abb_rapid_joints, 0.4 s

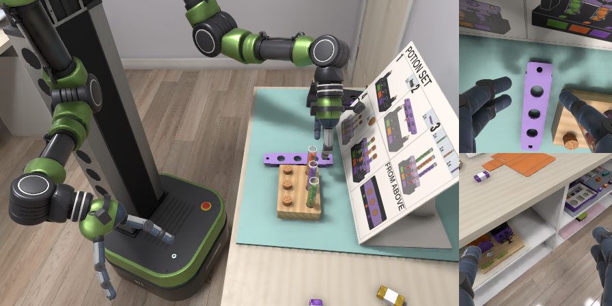R joints 59 -19 116 62 -94 33, 402 -419 89, 76 -20 -62, -26 -97 0, 126, tips 0 -75 146, 12 74 147, -12 74 147. L joints -10 25 77 33 -79 122, 636 63 70, 0 1 -100, 37 -93 -1, 56, tips 0 37 145, 12 -36 146, -12 -36 146. Torso joints 648. Base. Camera 753 -617 705, -37 61 -70, 89 44 -8
T_ROB_R: MoveAbsJ [59.3,-19.1,116.3,62.1,-94.4,32.6], vmax, fine, tool0;
T_ROB_R: g_MoveTo 126.1;
T_ROB_R: Set_thumb [0.0,-74.9,145.6];
T_ROB_R: Set_index [11.5,73.7,146.7];
T_ROB_R: Set_middle [-11.5,73.7,146.7];
T_ROB_L: MoveAbsJ [-10.1,24.8,76.5,33.4,-79.4,121.9], vmax, fine, tool0;
T_ROB_L: g_MoveTo 55.6;
T_ROB_L: Set_thumb [0.0,36.8,145.4];
T_ROB_L: Set_index [11.5,-35.8,146.4];
T_ROB_L: Set_middle [-11.5,-35.8,146.4];
Set_torso [647.6];
Set_base [0.0,0.0,0.0];

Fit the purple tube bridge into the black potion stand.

T_ROB_R: Set_index [11.5,73.6,146.8];
T_ROB_R: Set_middle [-11.5,73.6,146.8];
T_ROB_L: MoveAbsJ [-10.0,25.2,75.4,33.7,-78.9,121.5], vmax, fine, tool0;
T_ROB_L: g_MoveTo 55.8;
T_ROB_L: Set_thumb [0.0,37.4,144.9];
T_ROB_L: Set_index [11.5,-35.8,146.2];
T_ROB_L: Set_middle [-11.5,-35.8,146.2];
